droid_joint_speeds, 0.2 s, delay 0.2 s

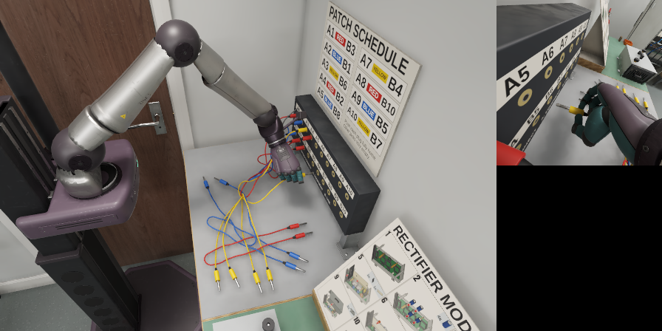R joints -11 53 3 85 119 -50 -25, 648 5 115, 36 0 -93, 0 -100 0, 2, tips 17 34 106, 18 58 107, 7 46 63, -11 43 55, -22 42 51. Torso joints 804. Base. Camera 346 -642 836, 15 71 -69, 98 -22 -1

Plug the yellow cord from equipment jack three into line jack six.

[0.02, 0.04, 0.02, -0.10, 0.02, -0.03, -0.06, 1.00, 0.000, 0.000, 0.000, 0.000, 0.000, 0.000, 0.000, 0.000, 0.000, 0.000, 0.000, 0.000, 0.000, 0.000, 0.000, 0.000, 0.000, 0.000, 0.00]
